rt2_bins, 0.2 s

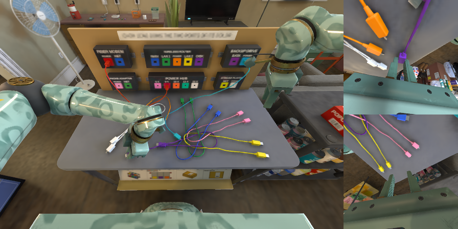R 458 -341 179, -8 -20 -98, 94 -34 -1, 34. L 326 163 24, -16 48 -86, -95 -31 1, 16. Base. Head 0 51. Camera 153 0 479, 63 0 -78, 0 -100 0

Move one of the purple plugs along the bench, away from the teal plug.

0 128 128 128 128 128 128 176 128 129 127 128 128 128 255 128 128 128 128 128
